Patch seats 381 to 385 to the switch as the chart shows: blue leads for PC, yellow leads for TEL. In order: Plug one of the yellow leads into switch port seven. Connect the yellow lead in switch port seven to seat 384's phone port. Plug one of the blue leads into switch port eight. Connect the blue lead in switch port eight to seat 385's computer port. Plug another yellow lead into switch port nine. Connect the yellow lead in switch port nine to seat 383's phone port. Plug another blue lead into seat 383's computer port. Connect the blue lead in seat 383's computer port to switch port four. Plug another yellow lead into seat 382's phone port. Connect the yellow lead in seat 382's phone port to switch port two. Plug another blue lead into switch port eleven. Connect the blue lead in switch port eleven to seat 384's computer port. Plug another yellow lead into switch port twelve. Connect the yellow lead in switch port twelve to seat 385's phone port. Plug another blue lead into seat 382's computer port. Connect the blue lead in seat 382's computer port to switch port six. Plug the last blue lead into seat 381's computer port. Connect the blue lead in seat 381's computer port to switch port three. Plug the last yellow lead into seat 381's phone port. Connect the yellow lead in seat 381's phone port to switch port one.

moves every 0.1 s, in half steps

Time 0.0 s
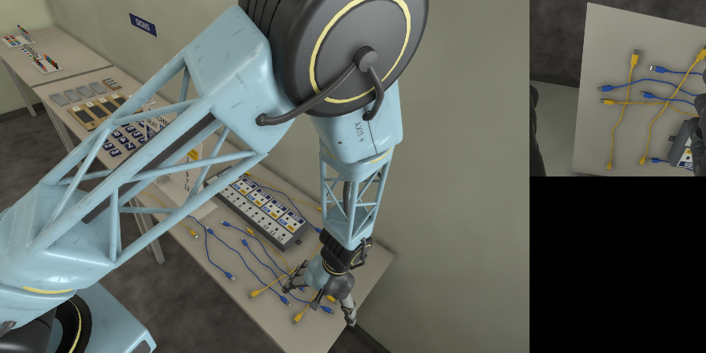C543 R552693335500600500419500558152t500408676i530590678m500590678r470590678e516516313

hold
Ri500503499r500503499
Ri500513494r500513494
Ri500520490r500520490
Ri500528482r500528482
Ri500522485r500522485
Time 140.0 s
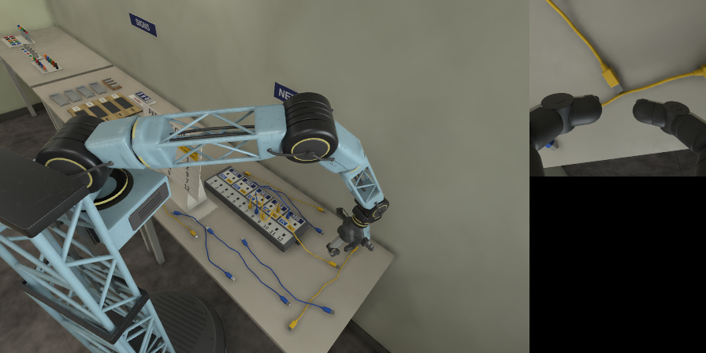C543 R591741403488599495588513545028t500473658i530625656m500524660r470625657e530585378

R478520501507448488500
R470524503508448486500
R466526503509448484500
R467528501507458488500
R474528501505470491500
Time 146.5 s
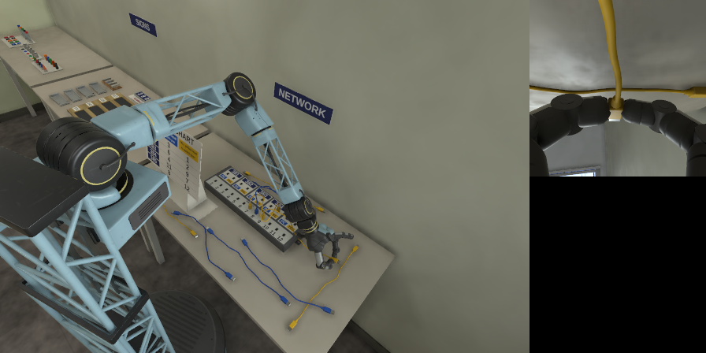C543 R587751401559577475552487585008t500481657i530615665m500513658r470617664e485616475

R474416508525488512500i500492505r500492505e529386478
R469418517529486514500i500492505r500492505e516402481
R458422533533488515500i500492505r500492505e513402478
R454422540538490515500i500492505r500492505e520380461
R447426548539494516500i500492505r500492505e524372447
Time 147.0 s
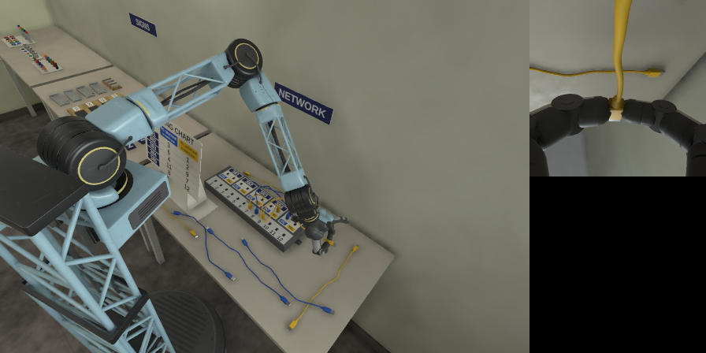C543 R577730408551586503545470584008t500482656i530604672m500513658r470604672e489588469

R438434554540498519500e522374439
R435438564541504521500e517380436
R432446565539506525500e512392435
R434448566537508528500e506400439
R429450565534508529500e501412443
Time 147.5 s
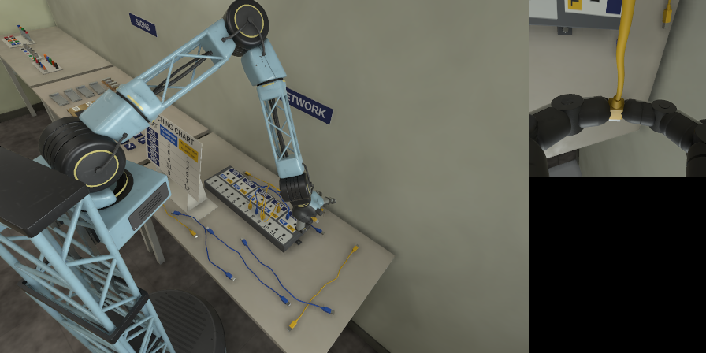C543 R560714425536588531555453569008t500482656i530598676m500513658r470599675e492559455

R427450566533510531500e496420447
R425452565529512533500e493428452
R426454563527510537500e491436456
R428454564524510537500e490446462
R428456567523506539500e489456468
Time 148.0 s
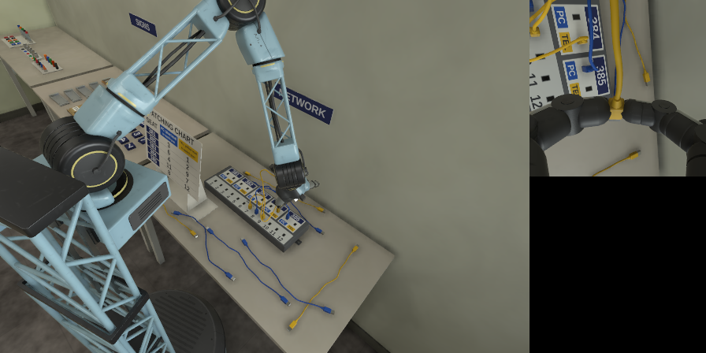C543 R540702442515585550575457550008t500482656i530598676m500513658r470599675e488541445

R430458573522502541500
R436472578520496544500
R443484585521490547500
R457512589520482549500
R471542585517474547500
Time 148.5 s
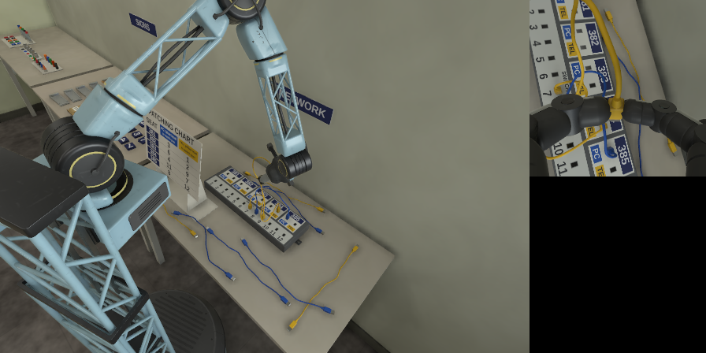C543 R524696463481574564585480548008t500482656i530598676m500513658r470599675e490541442

R479572571514468543500e582618499
R480588553512464539500e598626467
R480596530509468536500e600626443
R480600518505472531500e588628440
R483606513502482520500e565626459
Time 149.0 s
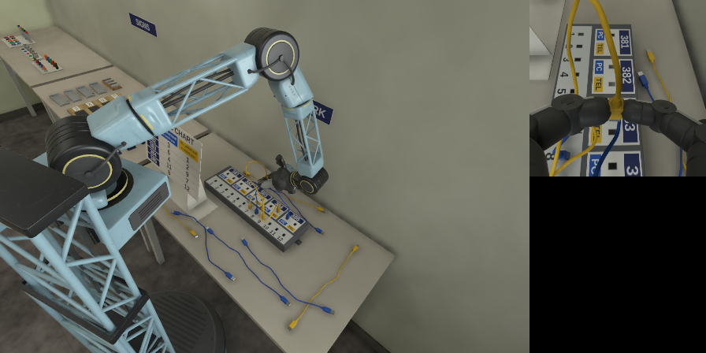C543 R517718475440556557571503571008t500482656i530598676m500513658r470599675e512572435

R492610507502492508500e540616484
R496596500e523594497
R499576497t500515492m500476485e514574499
R501546498e508544498
R500520500
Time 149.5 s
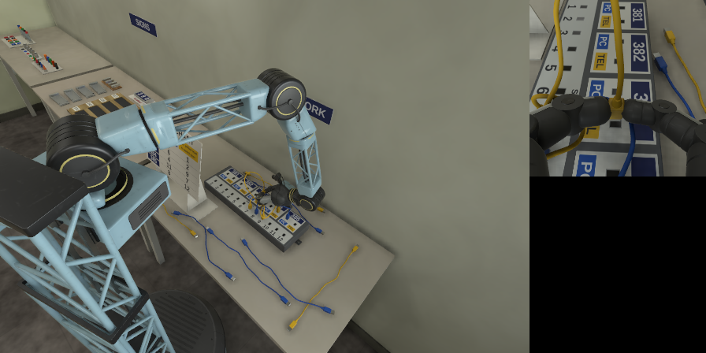C543 R515740476435553555568506573008t500482657i530598676m500513659r470599675e519595433

hold
R501498498500500500500
hold
hold
hold
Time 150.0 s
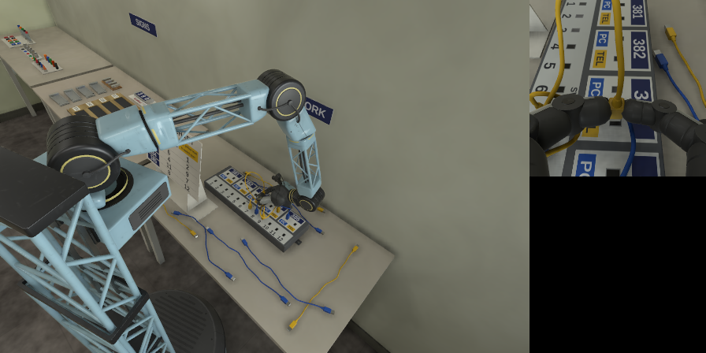C543 R516740476436553555568507573008t500482657i530598676m500513659r470599675e518595433

R498510499504506493500
R498518499507512488500
R498516499
R497512501503504495500
R496514502
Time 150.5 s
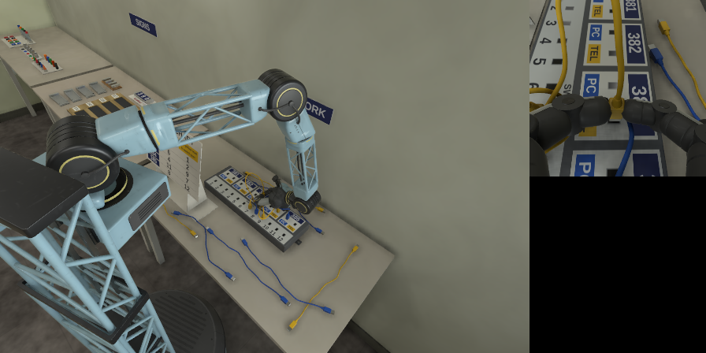C543 R515743476442556559572502569008t500482657i530598676m500513659r470599675e519594432

R498512499
R501510498
R500510500
R498508503
hold
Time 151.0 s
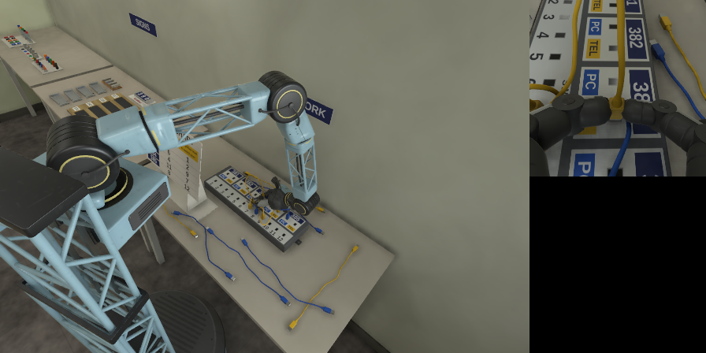C543 R515745476442556559572501569008t500482657i530598676m500513659r470599675e519596432

hold
R499506502
R499508502
R499510502
R498512503
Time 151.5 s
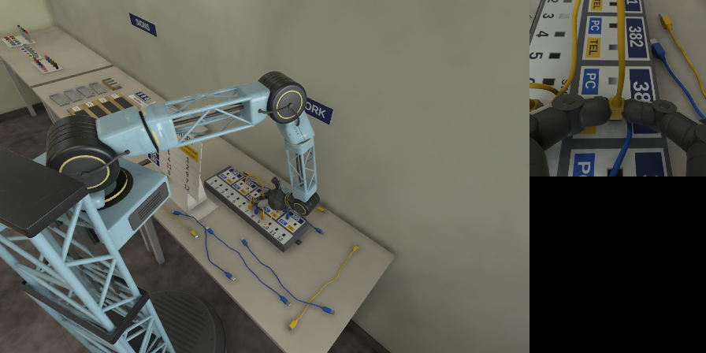C543 R515745476442556559572501569008t500482657i530598676m500513659r470599675e519596432

hold
hold
hold
R499506502t500513493i500503498m500478487r500502498
R499502502t500507497i500512492m500488494r500512493
Rt500499500i500520487m500501499r500520487
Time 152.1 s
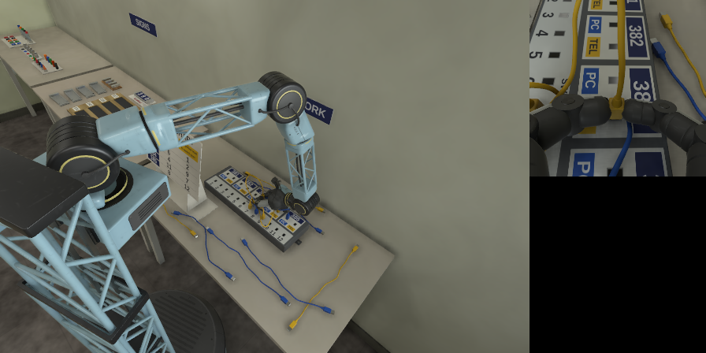C543 R515745476442556559572501569009t500482657i530604672m500514659r470605672e519596432

R499500502t500496501i500516490m500506501r500522485
R499490502t500496501i500515489m500507501r500514490
R497478501t500496501i500510492m500506501r500509493
R498472499m500502501
R498474496502500501500t500497501e503476488
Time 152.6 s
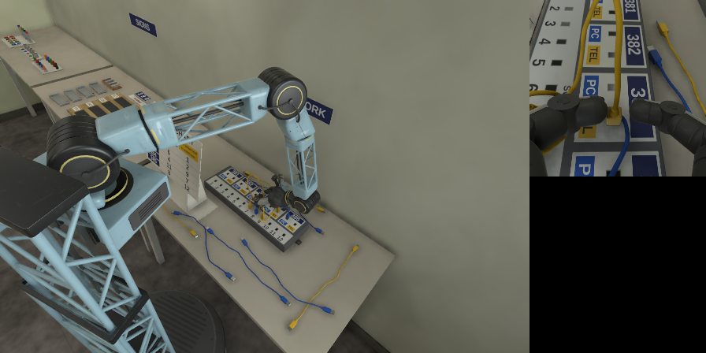C543 R515741476442556560572500569019t500478657i530624658m500521660r470623658e519593432

R498486496m500499500r500502498e503488490
R500494500
Rt500499501
hold
hold
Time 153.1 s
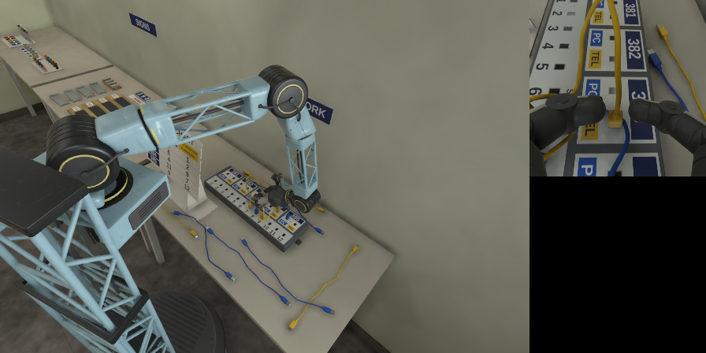C543 R515740476442555560572500569020t500477658i530624657m500520660r470623659e519591431

Rt500503500m500497500r500502498
Rt500506500m500495500
Rm500495500
Rt500505500m500495500
Rt500504500m500495500
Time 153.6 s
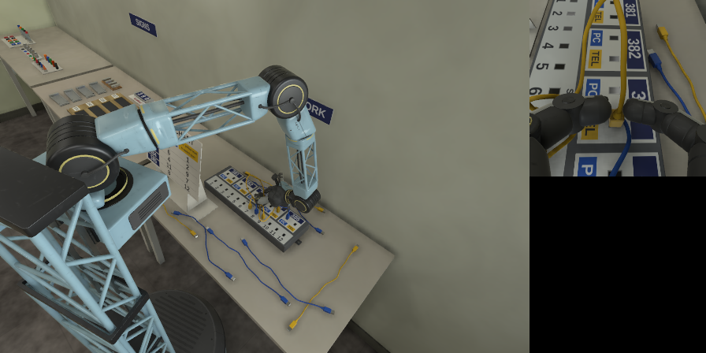C543 R515740476442555560572500569009t500483658i530624657m500514660r470622659e519591431

Rt500504500m500495500
Rt500504499m500495500
Rt500504499m500495500
Rt500500499m500494499
Rt500503498i500499501m500494497r500501499
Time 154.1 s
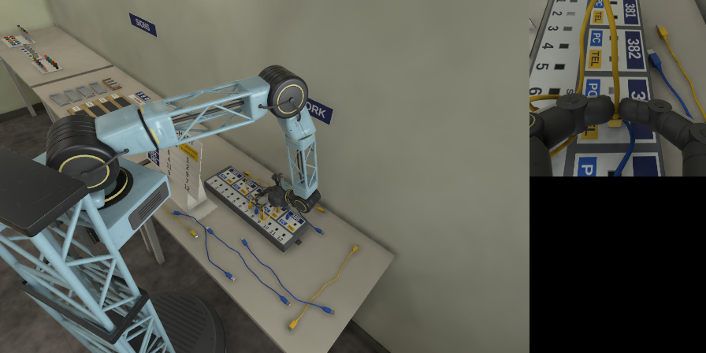C543 R515740476442555560572500569002t500484659i530624657m500509661r470622659e519591431

Rt500507496i500494505m500490494r500497502
Rt500509495i500493506m500489493r500493506
Ri500493506m500489493r500492506
Ri500492506m500488493r500494505
Ri500492506r500495504
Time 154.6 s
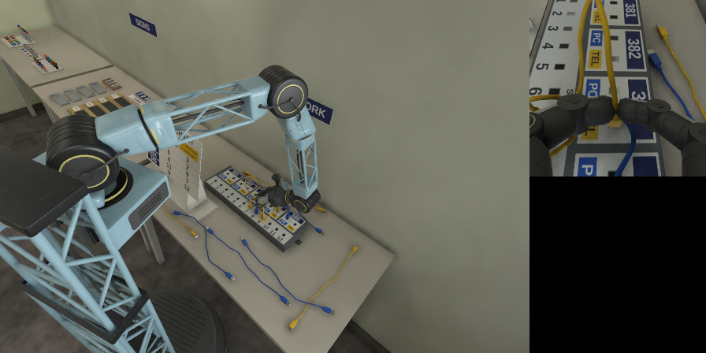C543 R515740476442555560572500569000t500486658i530615665m500509660r470612667e519591431

Rt500508495i500492506r500494504
Ri500492505r500496503
hold
R500502500i500497502
R500508500i500496502
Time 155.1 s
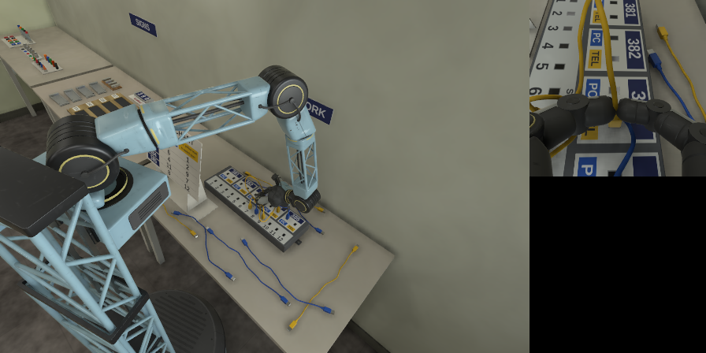C543 R515740476442555560572500569000t500486658i530606671m500509660r470607671e519591431

R500514500t500509495i500496502m500487492
R497518501t500510495i500497501m500485492
R497522501t500511494i500497501m500484490
R497524501t500512493i500496502m500482489
R501522498i500495502
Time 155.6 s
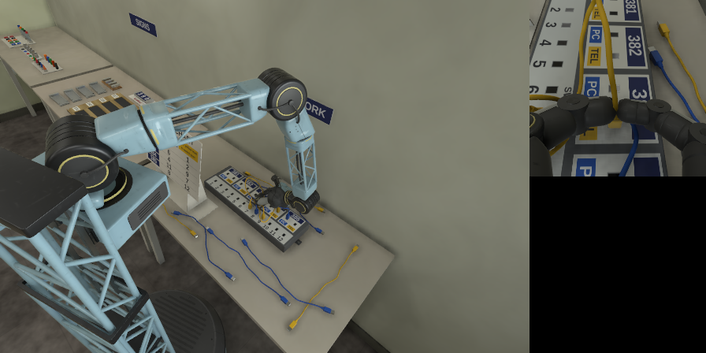C543 R515742476442555560572501569000t500486657i530600674m500509659r470607671e519593431

Ri500495502
R501520498i500496502
Rt500512494
hold
R502516497
R502510497
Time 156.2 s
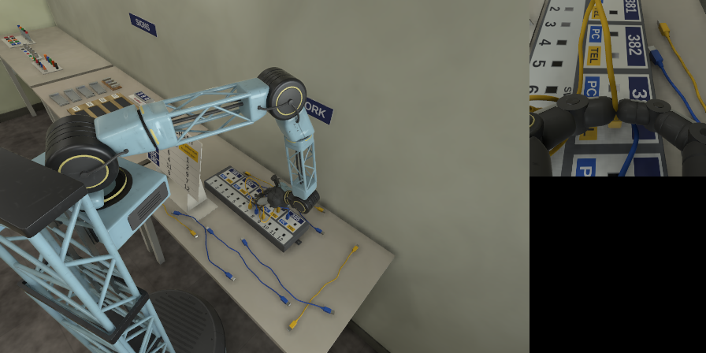C543 R515742476442556560572501569000t500486657i530595676m500509659r470607671e519593432

R502504497
R502500497
R502500497
R501500498
hold
R498502499
Rt500509495i500501499m500486492r500501499
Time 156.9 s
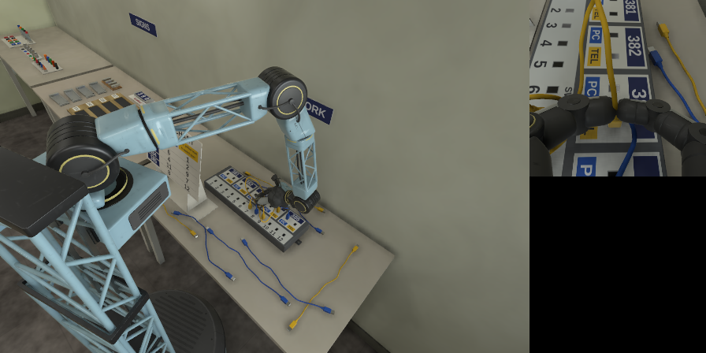C543 R515741476442555560572501569000t500487657i530595676m500508659r470607671e519593431

Rt500508496i500503498m500488493r500503498
Rt500501498i500513493m500497497r500509494
Rt500493500i500523486m500508500r500517487
Rt500490501i500521487m500513501r500514489
Rt500490501i500516489m500513501
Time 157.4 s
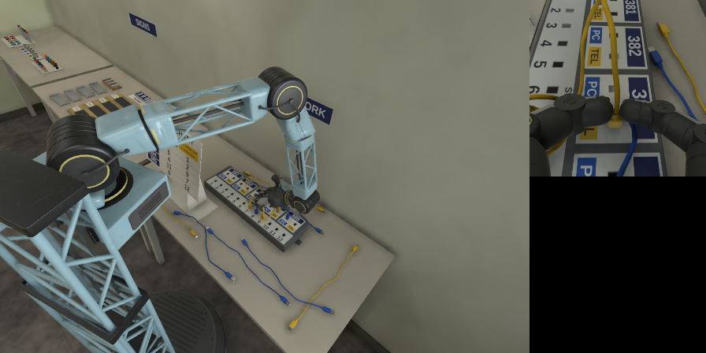C543 R515741476442555560572501569009t500482657i530614665m500514659r470618663e519593431

Rt500491501i500510492m500508501r500505496
Rt500493500m500503500r500505496
hold
R502500497i500503497
Rr500502498
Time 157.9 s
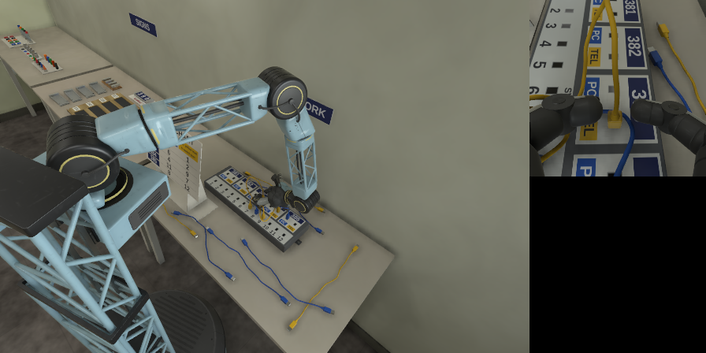C543 R515741476442555560572501569025t500474657i530622659m500522660r470623659e519593432

hold
R499502497t500499501
Rt500500501r500503497
Rt500501501
hold
Rt500501500
Rt500501500
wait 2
R505496491t500498500m500502500
R513492486t500497500
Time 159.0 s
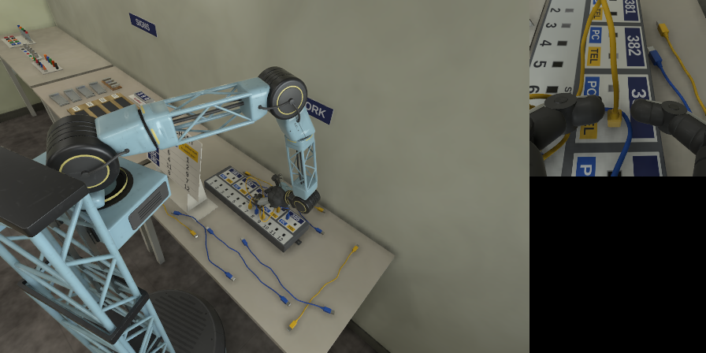C543 R515741476442555560572501569023t500476658i530622659m500522660r470622659e519592431

R525484480
R539474477t500497500e509488477
R557454478e508476475
R566432478t500500499e503462479
R549408487t500501500e495438485
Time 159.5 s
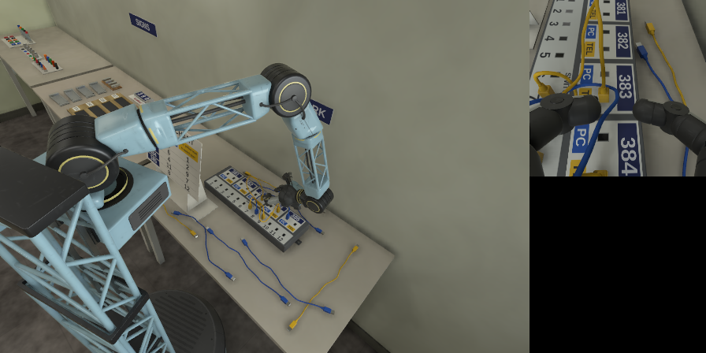C543 R527731470442555560572500569028t500473658i530622659m500524660r470622659e520587426

R524394495504500498500e486418487
R507390500518502489500e488408470
R504398498533504480500e495414446
R507414492541506473500e502428425
R510428492542508467500e506446418
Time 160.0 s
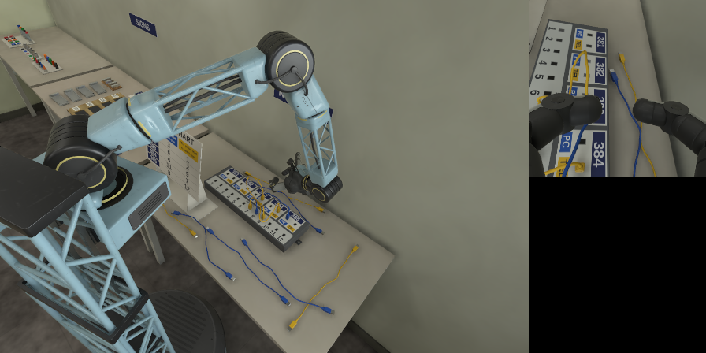C543 R531705469451550572573477565027t500474658i530622659m500524660r470622659e518564416

R511440490541510461500
R512448488539512458500
R516454484534514457500
R518456481529514454500
R522462478522516450500
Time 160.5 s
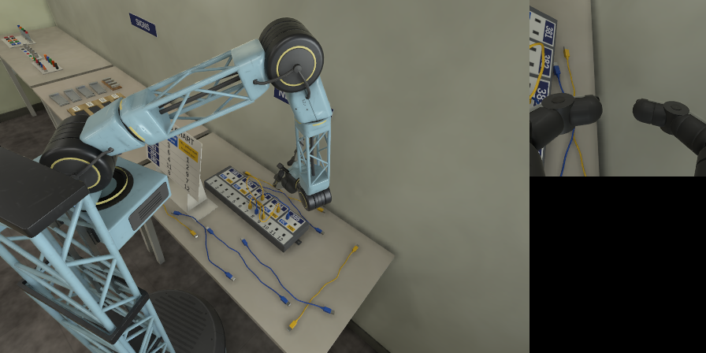C543 R535691466477537590560433543027t500474658i530622659m500524660r470622659e519554397

R526468478516520449500
R535480476506524450500
R540490475496526451500
R548506470485528454500
R550520466473530459500
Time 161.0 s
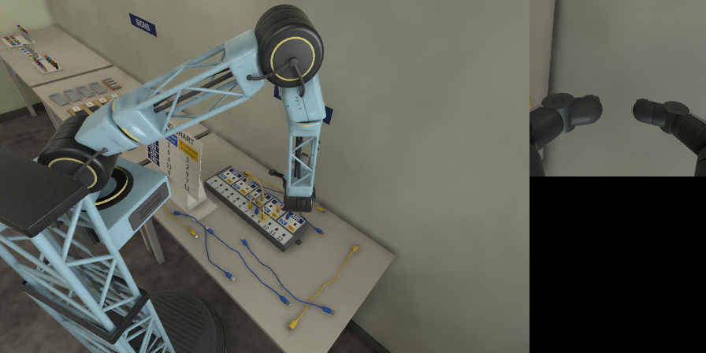C543 R546687460513538592531411532027t500474658i530622659m500524660r470622659e516547389

R555530461464532467500
R557538457460534474500
R558538455457536479500
R559536454455536485500
R558528455457538491500
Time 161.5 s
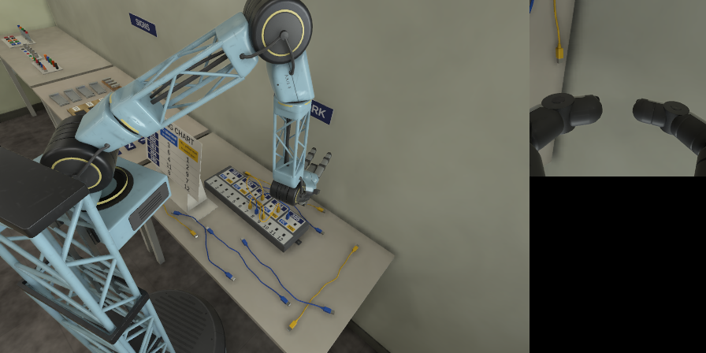C543 R562696447547559565524420555027t500474658i530622659m500524660r470622659e510541401

R558522455457538494500
R554522460460538497500
R551530465460538502500
R544552480462534513500
R538574499465530524500
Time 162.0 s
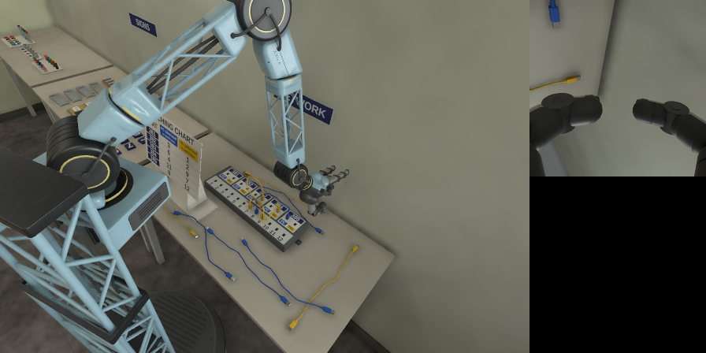C543 R576705436560576524545443569027t500474658i530622659m500524660r470622659e502541425

R525592512472522532500
R512604523478514538500
R505608524485506542500
R500606523488502544500
R499598518492502546500
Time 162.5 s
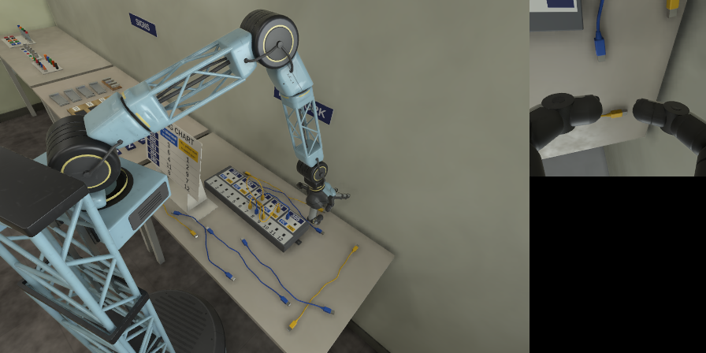C543 R578732440531595503567476571027t500474658i530622659m500524660r470622659e510561430

R496590514493502547500
R499572506497502540500
R499554502499502530500
R498530499500502516500
R497510501501500505500
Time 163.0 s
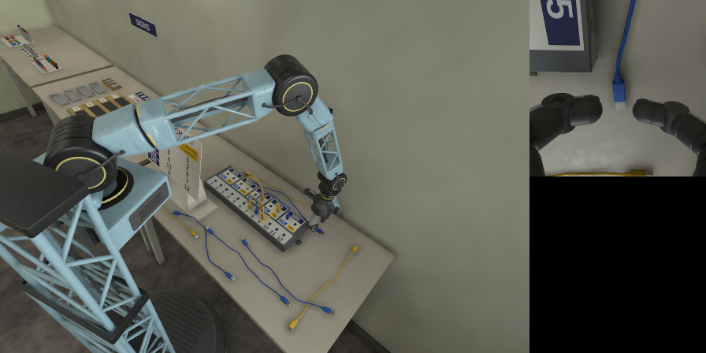C543 R577750442500600498572501570027t500474658i530622659m500524660r470622659e523581418

hold
hold
R502508501500490500500
R503516502500478500500
R502520504501466498500
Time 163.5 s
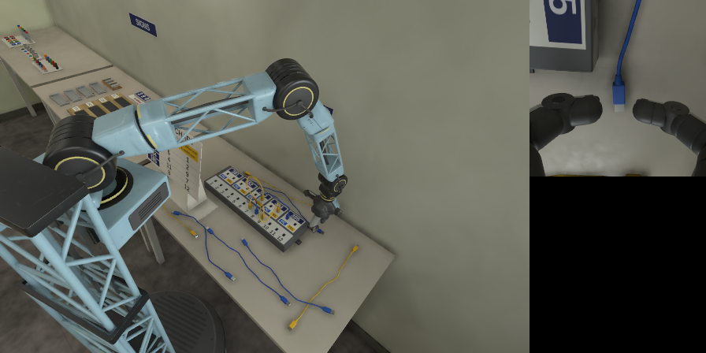C543 R577752442500600499566501575027t500474658i530622659m500524660r470622659e524583416

R501518503501458498500
R502516501501454498500
R503518499500454500500
R503524499498460499500
R500530500501468498500
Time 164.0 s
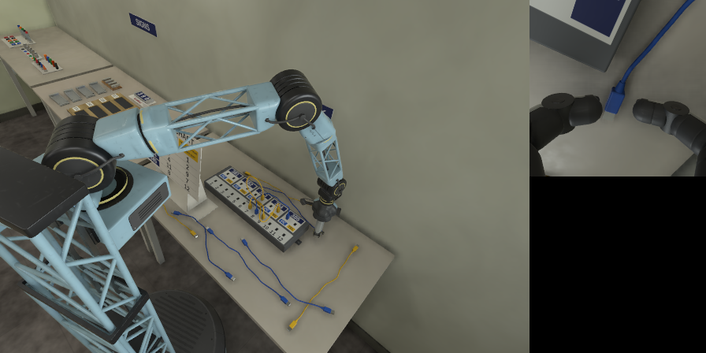C543 R578757442501600499532500595027t500474658i530622659m500524660r470622659e526588412

R500526500501480498500
R500520496
R500510500r500502498
R500504500i500504496r500503497
Ri500504497
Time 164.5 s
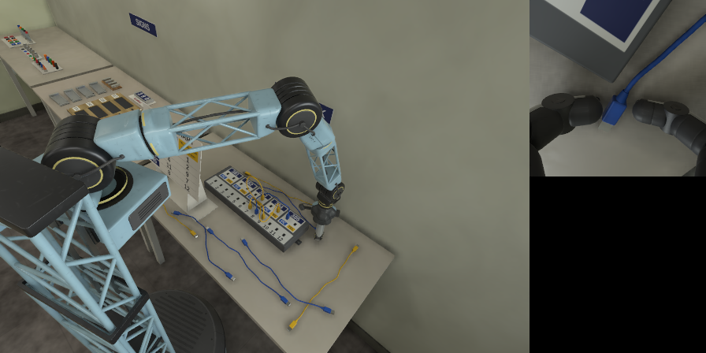C543 R578761442502600500523500597027t500474658i530623659m500524660r470622660e527592411

Rr500504496
Ri500502498
hold
Rt500503501m500497501r500503498
R500502500t500504500m500496500
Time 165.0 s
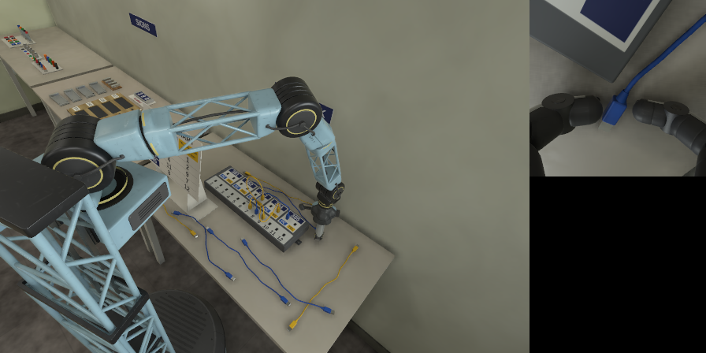C543 R578761442502600500523500597026t500474658i530625656m500523660r470622659e527592411

Rt500504500m500496500
Rt500504500m500495500
hold
R499502502t500503501m500496501
Rt500503500m500496500
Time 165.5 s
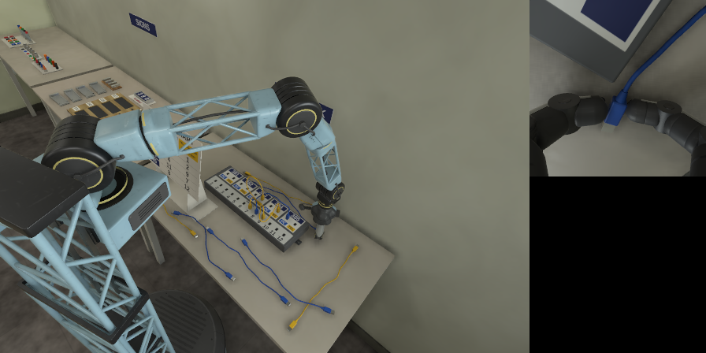C543 R578761442502600500523500597015t500479658i530625656m500517660r470624657e527592411

Rt500503500m500495500
Rt500500499i500498502m500498499r500499501
Rt500501499i500493506m500496498r500494505
Rt500502499m500496498r500493506
Ri500493506r500492506
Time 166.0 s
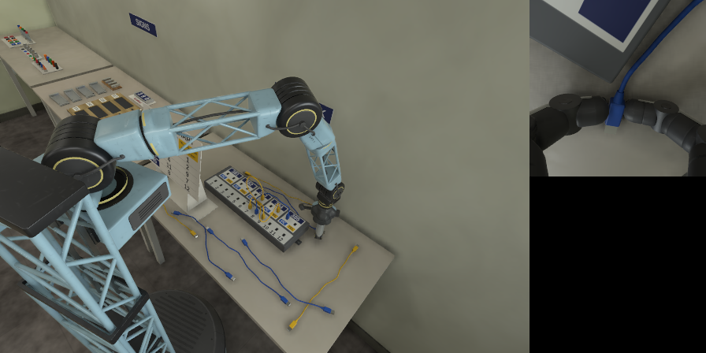C543 R578761442502600500523500597012t500480657i530621660m500515659r470620660e527592411

R499500497i500492506r500492506
Rr500492506
R501502498i500493506r500492506
Ri500492506r500492505
Rr500492505
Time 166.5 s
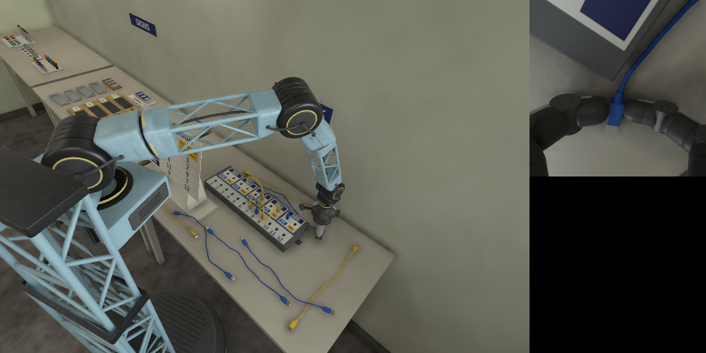C543 R578761442503600501523498597012t500480657i530617664m500515659r470614665e527591410

Ri500495503r500492505
hold
R499494497t500503499i500493505m500494498r500493505
R502474497495498501500t500504498i500492505m500493497r500492505
R515462490494486499500i500492505r500492505
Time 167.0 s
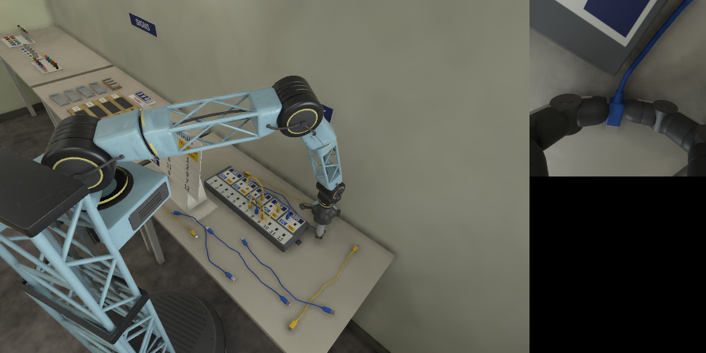C543 R579758442502600501522499597011t500480657i530611668m500514660r470608670e527589410

R532466484495468493500i500492505r500492505
R545476478494454490500i500492505r500492504
R553482477493450489500t500504499i500492505r500493504
R551486481493450489500
R546488485494452490500r500496502
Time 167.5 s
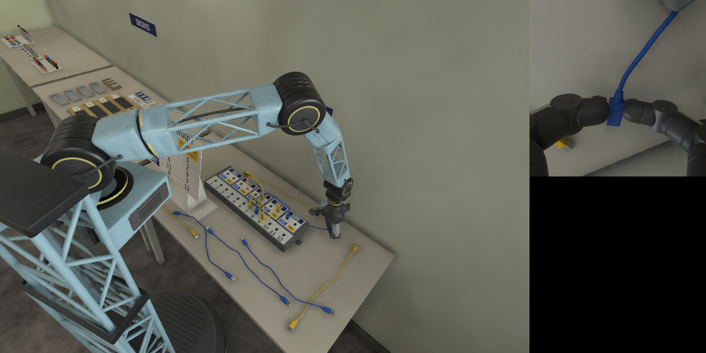C543 R590752437511599498484504599010t500481657i530599675m500514660r470597675e527586406

R538492494496450491500
R531496511500450493500
R516502537503450495500
R504506560508452498500
R495522564512454500500
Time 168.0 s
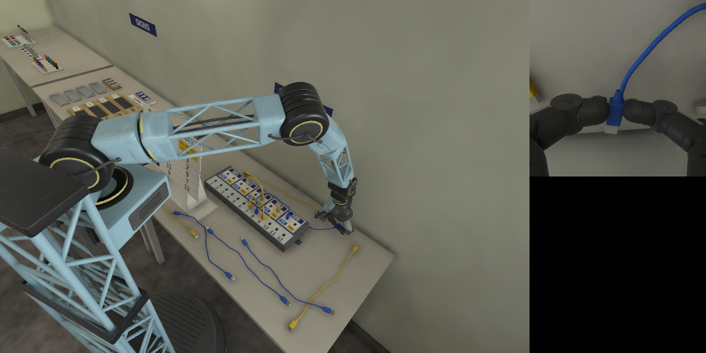C543 R596752443515599505442505581010t500481657i530598675m500514660r470595676e529590399

R495540553513460501500
R499546534512474500500
R498536515507488500500
R495530504
R494526503
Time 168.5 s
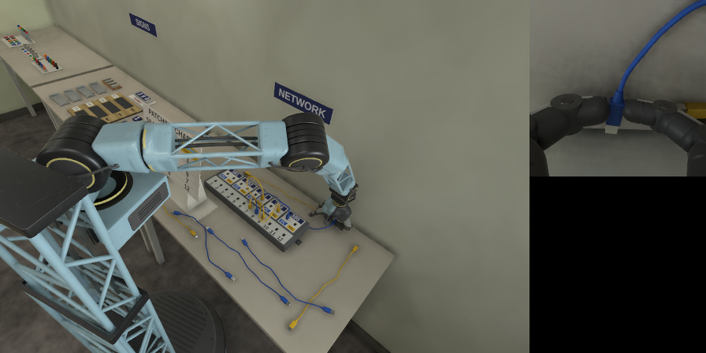C543 R596758451510598517426496567010t500481657i530604672m500514660r470595676e532603389

Ri500495502
hold
hold
R494516503502502485500t500503499i500492504m500495498
R494516503512504479500t500502499i500493504m500496498r500503498
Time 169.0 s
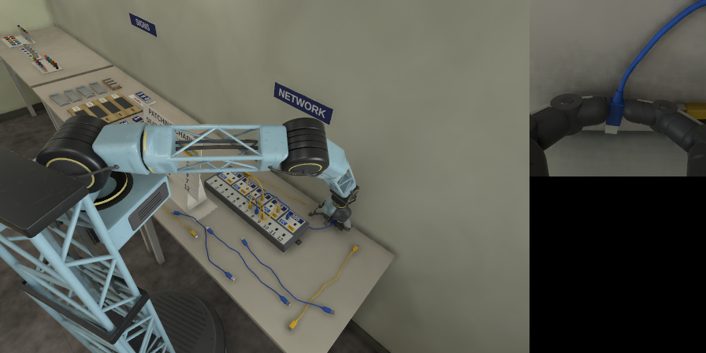C543 R596759452511597520426495567010t500481657i530605671m500514660r470595676e532604387

R495516501522506474500i500496502m500497499r500506497
R495518501528506468500i500499501r500509495
R495520501535506465500t500501500i500501500m500497499r500510494
R492518502537508464500i500501500r500510494
R492518498533508468500i500501500m500498499r500509495
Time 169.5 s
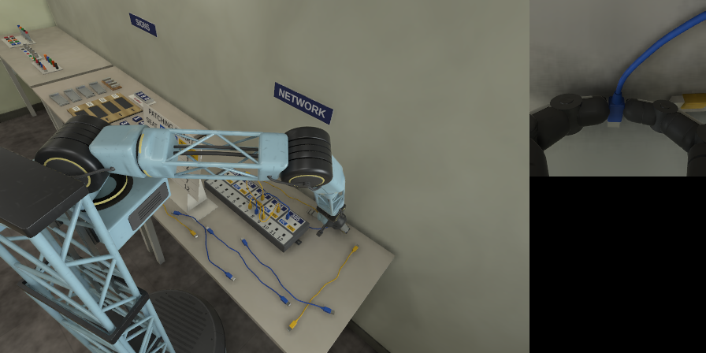C543 R596759452532583546427491568011t500480658i530614665m500515660r470606670e533603375

R494516503524506475500i500499500r500508496
R495516504513504482500i500499501r500506497
Ri500498502r500503497
Ri500498502r500504497
Ri500497502r500505496
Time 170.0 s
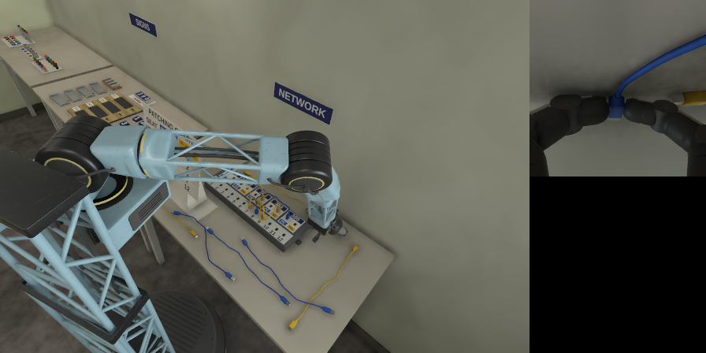C543 R596759453541573555428489568011t500480658i530621660m500515660r470614666e533606376

Ri500499501
hold
hold
R498510499501500491500r500501499e500508512
R499508497507498488500i500499501e502522489
